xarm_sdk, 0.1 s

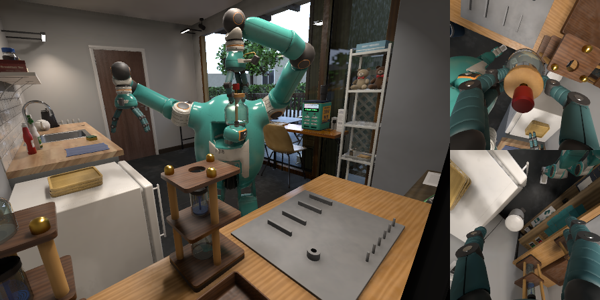R 250 -420 1157, 0 -1 -100, 0 100 -1, 126, tips 0 -75 146, 12 74 147, -12 74 147. L 397 36 1274, 1 0 -100, 87 -50 1, 46, tips 0 32 145, 12 -32 146, -12 -32 147. Base. Camera 1166 17 1315, -96 -3 -28, -2 100 -5
right.set_servo_cartesian([249.8, -420.0, 1157.3, -179.6, 0.0, 179.8])
right.set_gripper_position(850)
right.move_thumb(0.0, -74.9, 145.6)
right.move_index(11.5, 73.6, 146.7)
right.move_middle(-11.5, 73.6, 146.7)
left.set_servo_cartesian([397.2, 36.3, 1274.0, 179.6, 0.1, 60.3])
left.set_gripper_position(312)
left.move_thumb(0.0, 31.6, 145.3)
left.move_index(11.5, -31.8, 146.4)
left.move_middle(-11.5, -31.7, 146.6)
base.move(0.0, 0.0, 0.0)

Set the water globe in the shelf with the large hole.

right.set_servo_cartesian([249.1, -420.8, 1157.4, -179.7, 0.0, 179.8])
left.set_servo_cartesian([396.3, 35.3, 1275.6, 179.6, 0.0, 60.3])
left.set_gripper_position(211)
left.move_thumb(0.0, 14.4, 140.5)
left.move_index(11.5, -19.0, 143.5)
left.move_middle(-11.5, -17.7, 143.6)
base.move(23.8, -29.8, -2.4)
